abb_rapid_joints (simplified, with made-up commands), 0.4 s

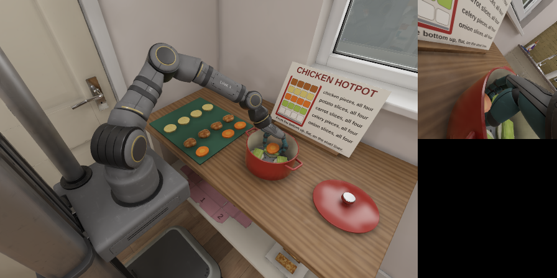R joints -32 61 -54 94 21 29 57, 538 -159 40, 0 0 -100, 31 -95 0, 48, tips 12 9 105, 17 70 106, 3 69 105. Torso joints 571. Base. Camera -33 -431 625, 49 56 -67, 72 -69 -4
MoveAbsJ [-31.5,60.9,-54.2,94.1,20.6,28.8,57.3], v10, fine, tool0;
g_MoveTo 48.0;
Set_thumb [11.9,8.8,104.8];
Set_index [17.5,69.9,105.6];
Set_middle [3.0,69.0,104.9];
Set_torso [571.3];
Set_base [0.0,0.0,0.0];

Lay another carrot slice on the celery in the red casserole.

MoveAbsJ [-32.7,58.1,-56.0,95.1,19.7,30.5,56.3], v40, fine, tool0;
g_MoveTo 50.2;
Set_thumb [12.9,7.4,104.8];
Set_index [17.4,70.4,105.6];
Set_middle [3.0,69.6,104.9];
